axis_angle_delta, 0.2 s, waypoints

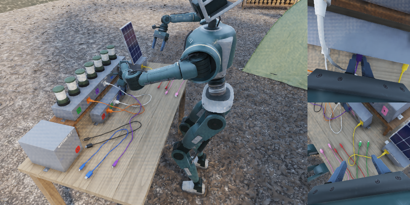R 415 -310 228, 20 43 -88, 91 -42 0, 75. L 550 56 49, 16 1 -99, -1 -100 -1, 17. Base. Camera -25 1058 813, 27 -75 -61, -95 -31 -5

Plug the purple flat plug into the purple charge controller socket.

right position: 0.2 0.0 -0.1; rotation: 0.13 0.99 0.07 0.2
left position: 1.6 0.1 -0.1; rotation: -0.09 -1.00 -0.01 3.1; gripper: 0.0
base: 0.0 0.0 0.0
